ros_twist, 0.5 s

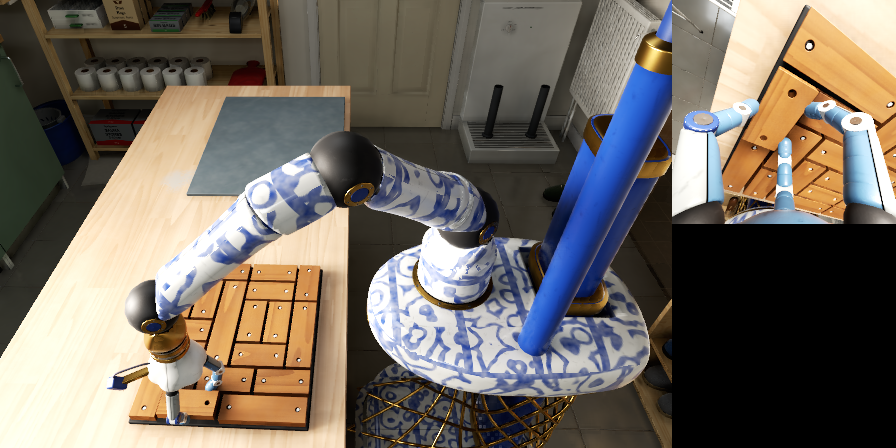R 545 237 39, 2 0 -100, -3 -100 0, 56, tips 0 -40 147, 29 18 146, -29 18 146. Base. Camera 273 640 822, 2 -73 -68, -100 -2 -1

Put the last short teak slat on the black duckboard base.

twist: {linear: {x: 0.000, y: 0.000, z: -0.003}, angular: {x: 0.00, y: 0.00, z: 0.00}}
gripper: {position: 0.061}
thumb: {thumb_x: 0.000, thumb_y: -0.021, thumb_z: 0.004}
index: {index_x: 0.006, index_y: 0.013, index_z: 0.001}
middle: {middle_x: -0.006, middle_y: 0.012, middle_z: 0.001}
cmd_vel: {linear: {x: 0.000, y: 0.000}, angular: {z: 0.000}}
